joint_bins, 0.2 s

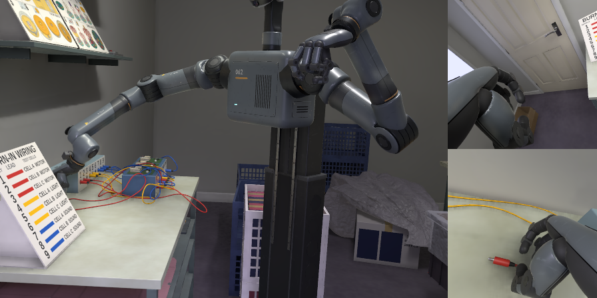R joints 42 69 -70 61 -130 41 -77, 594 -522 843, 23 13 -96, 34 -94 -5, 7, tips 18 29 107, 25 62 107, 6 44 73, -13 40 65. L joints -7 56 56 136 81 -99 13, 393 440 1296, 20 -2 -98, -97 11 -20, 10, tips 18 -28 107, 26 -65 109, 6 -44 75, -13 -40 67. Torso joints 769. Base. Camera 1235 1110 1307, -66 -74 -16, -75 66 4

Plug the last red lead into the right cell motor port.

128 127 128 127 128 128 127 27 128 128 128 128 128 128 128 128 128 128 128 128 128 128 127 128 128 128 128 27 128 128 128 128 128 128 128 128 128 128 128 128 128 128 128 128
